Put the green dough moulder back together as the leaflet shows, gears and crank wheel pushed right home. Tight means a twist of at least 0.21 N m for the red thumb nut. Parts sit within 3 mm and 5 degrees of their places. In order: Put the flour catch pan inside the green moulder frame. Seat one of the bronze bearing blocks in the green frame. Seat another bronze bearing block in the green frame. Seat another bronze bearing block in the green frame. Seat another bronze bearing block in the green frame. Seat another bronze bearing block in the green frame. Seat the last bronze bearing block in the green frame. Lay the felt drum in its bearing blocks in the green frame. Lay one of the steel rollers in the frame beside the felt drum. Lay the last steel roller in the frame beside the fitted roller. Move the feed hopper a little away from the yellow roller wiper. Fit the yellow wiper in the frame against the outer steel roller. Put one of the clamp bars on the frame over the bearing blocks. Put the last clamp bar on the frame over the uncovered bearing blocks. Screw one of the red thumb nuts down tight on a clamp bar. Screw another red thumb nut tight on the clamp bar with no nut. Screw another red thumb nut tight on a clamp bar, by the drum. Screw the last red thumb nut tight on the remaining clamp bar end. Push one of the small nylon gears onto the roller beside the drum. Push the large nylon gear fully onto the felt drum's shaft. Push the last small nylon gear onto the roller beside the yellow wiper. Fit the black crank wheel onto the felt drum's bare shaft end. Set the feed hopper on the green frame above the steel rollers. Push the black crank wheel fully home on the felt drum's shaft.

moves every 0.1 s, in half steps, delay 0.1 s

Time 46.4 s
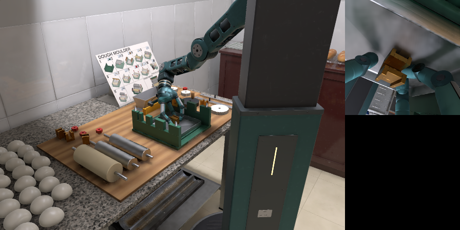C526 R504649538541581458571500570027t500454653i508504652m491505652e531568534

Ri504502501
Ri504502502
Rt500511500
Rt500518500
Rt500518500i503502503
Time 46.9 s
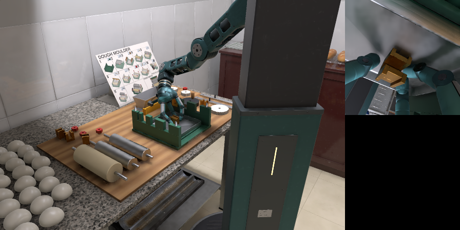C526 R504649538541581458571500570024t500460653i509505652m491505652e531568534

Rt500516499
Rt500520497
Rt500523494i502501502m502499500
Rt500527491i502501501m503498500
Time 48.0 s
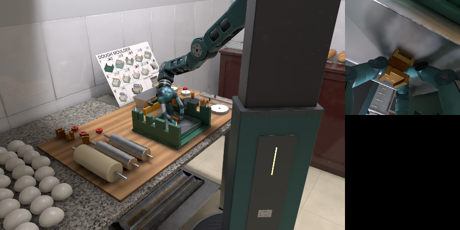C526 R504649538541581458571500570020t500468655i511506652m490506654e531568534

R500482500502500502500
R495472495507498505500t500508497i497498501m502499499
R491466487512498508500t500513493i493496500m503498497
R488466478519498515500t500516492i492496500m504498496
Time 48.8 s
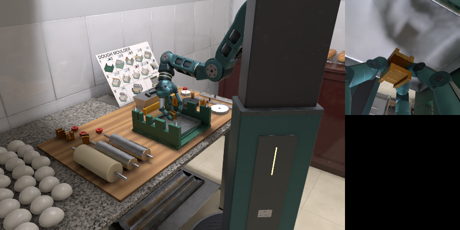C526 R499639532526595480570496571020t500468653i510506655m490506652e548587511

R489468453542500537500
R493466454542500539500
R493464454542500539500
R495464454540500541500
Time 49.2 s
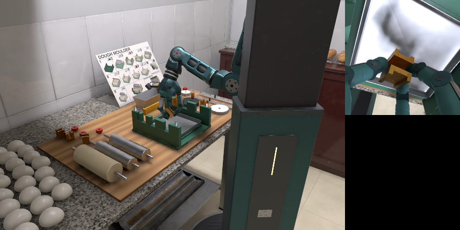C526 R496633524499599511571493570020t500468653i510506655m490506653e565593494

R499464453538498542500
R503468453536496542500
R502474449535492544500
R502484447533488545500
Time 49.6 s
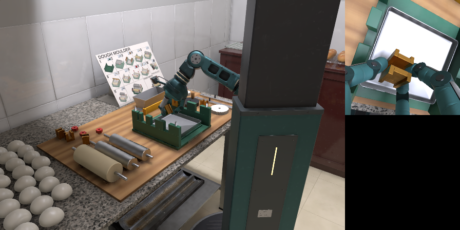C526 R495626515474590535572494569020t500468653i510506655m490506653e583593486

R502494449528486541500
R503506453524486538500
R503514463520486529500
R501518473512488520500
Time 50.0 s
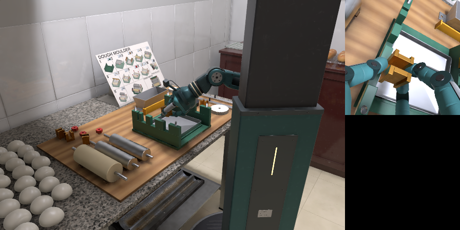C526 R495625504443566550566500575020t500468653i510506655m490506653e606587491

R499516486506494511500
R501510494
R500504498
R500502498498498500500
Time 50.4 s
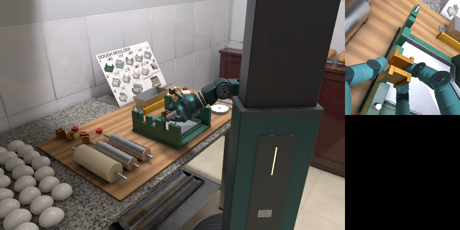C526 R495627501437559550563501578020t500468653i510506655m490506653e608586493

hold
R500498500500500500500
hold
hold
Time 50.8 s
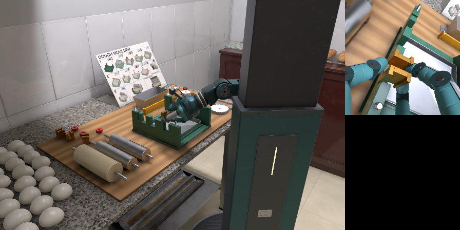C526 R495627501437560550562501578020t500468653i510506655m490506653e608586493

hold
R502502500502502500500
R502504500506506501500
R501504496509510502500
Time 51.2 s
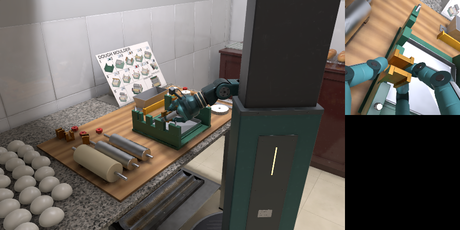C526 R495628501438559551563500577020t500468653i510506655m490506653e607586495

R499504496511510504500
R499506496509508504500
R500508498505506503500
R500508500
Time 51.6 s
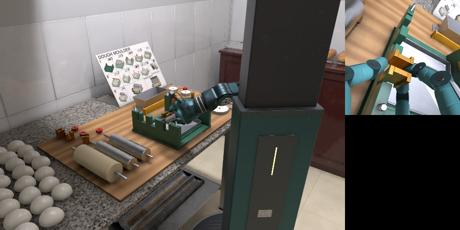C526 R495629501440554559568497573020t500468653i510506655m490506653e604587499

R500510500
R502510500
R502510500
R500510500
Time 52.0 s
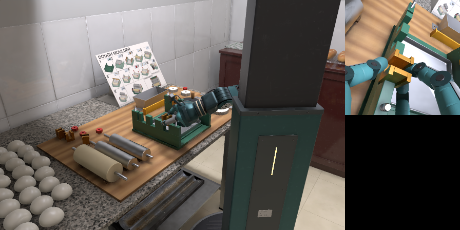C526 R495631501440554559569497572020t500468653i510506655m490506653e604587499

R500512500
R500510498
R500510500
R500510500
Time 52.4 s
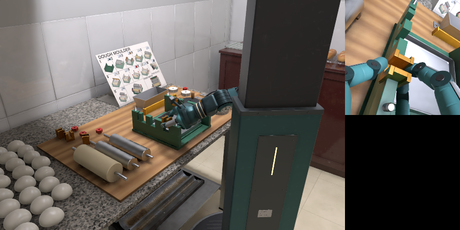C526 R495633501440553559569497573020t500468653i510506655m490506653e603587499

R500512500t500511498i499499497m503498498
R500510498t500517498i501500498m504498498
R500510500t500519497m506497497
R500510498t500523494i497499497m507496496
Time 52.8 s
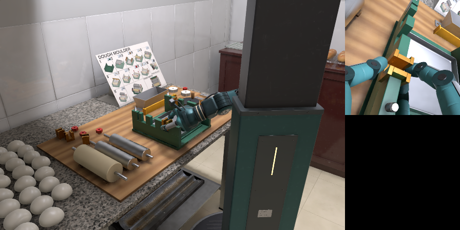C526 R495636501440553559569497573022t500468655i512507654m489506654e603588499

R500512500t500528489i494496495m509495494
R500512500t500529487i490494494m511494493
R500510500
R500508500t500507496i495497500m503498499
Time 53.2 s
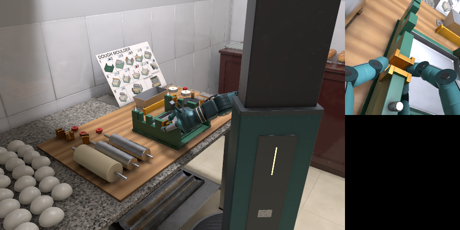C526 R495638501439553559568497573022t500469655i512507653m489506653e602588499

Rt500512494i492496500m505497499
R500500500t500516492i492495499m507496498
Rt500522490i489494496m509495496
Rt500528488i487493494m510494495
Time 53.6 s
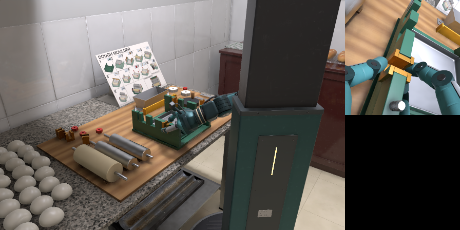C526 R495638501440553559569497573021t500468653i511506655m489506654e602588499

Rt500516494i493496496m506497497
Rt500501500i499500500m501500500
R500494500t500499500i501501500m499501500
R500478500t500498500i502501500m498501500
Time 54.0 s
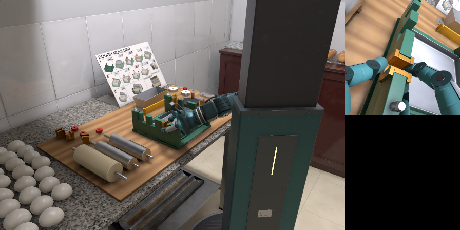C526 R495638501440554559569497572023t500466654i511506655m489506654e602588499

R500460508500504500500t500499500i503502500m498501500
R505452526496512499500t500498500m498501500
R511454547491524498500t500494499i508505499m491505499
R516460574487536496500t500492498i515509498m483510498
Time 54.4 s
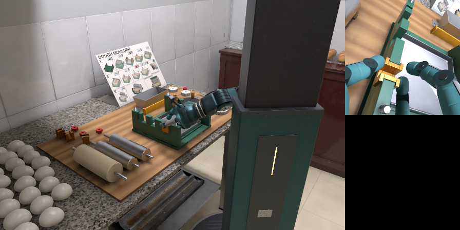C526 R495632503442555561571498570030t500460654i514508655m487508654e604587498

R522470594483546497500t500490499i518510498m482510499
R523474601481552497500t500495499m488507499
R526478605481554497500t500501500i507504499
R528478605481552497500t500505500
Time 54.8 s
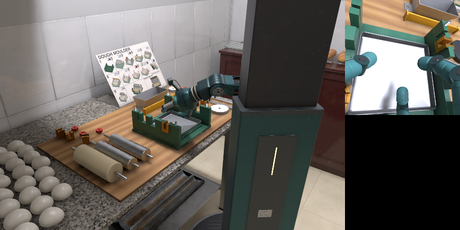C526 R501625521464564568589503545062t500452652i530517653m469518653e603588489

R532478606480552500500t500505500
R535480607480550502500t500505500
R537486607480548502500t500504500
R541492606480546502500t500504500
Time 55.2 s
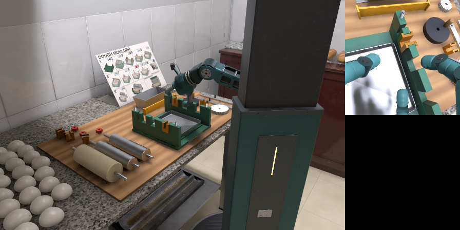C526 R508621543489574566599507509061t500458652i533519652m468519652e592591482

R542498606480544502500t500504500
R544506606478542504500
R546512603478542504500
R550516602479540506500
